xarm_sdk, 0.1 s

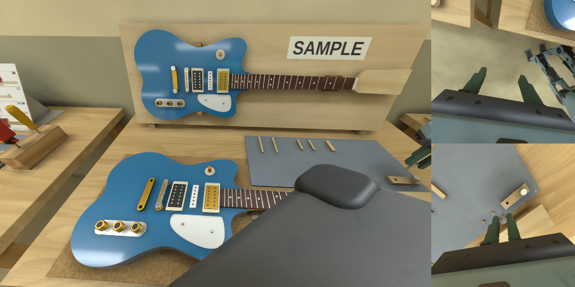R 91 -700 955, -1 -1 -100, -88 -47 1, 16. L 354 400 1031, 0 0 -100, -59 -81 0, 70. Base. Head -32 45. Camera 186 -43 1304, 60 -37 -71, -53 -85 0
right.set_servo_cartesian([90.7, -700.2, 955.4, 179.4, -0.1, -61.9])
right.set_gripper_position(127)
left.set_servo_cartesian([354.2, 399.7, 1031.4, -179.9, 0.3, -36.3])
left.set_gripper_position(537)
base.move(0.0, 0.0, 0.0)
head.move(-31.9, 45.0)

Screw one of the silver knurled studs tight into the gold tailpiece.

right.set_servo_cartesian([121.2, -664.2, 964.6, 179.5, 0.2, -54.6])
right.set_gripper_position(62)
left.set_servo_cartesian([354.5, 399.6, 1031.5, -179.9, 0.3, -36.3])
left.set_gripper_position(534)
head.move(-31.8, 45.0)
